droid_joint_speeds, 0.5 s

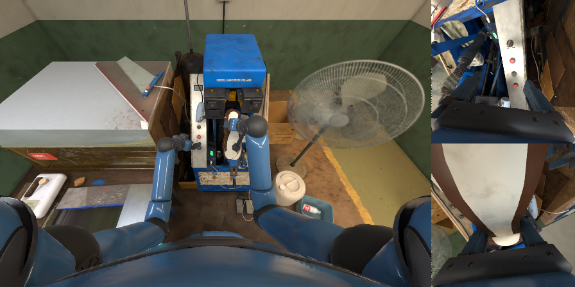R joints -14 16 124 3 -96 22, 584 -83 1114, 66 21 -72, 0 96 29, 66. L joints -2 7 104 17 -70 -25, 611 137 958, 63 -30 -72, 45 89 2, 92. Torso joints 729. Head 0 54. Camera 104 0 1645, 58 0 -81, 0 -100 0

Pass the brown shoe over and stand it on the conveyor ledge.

[0.18, -0.13, 0.00, 0.65, 0.22, 0.39, 0.39, 0.22, -0.11, 0.26, 0.49, -0.24, 0.39, 0.00, 0.000, 0.00, 0.00]
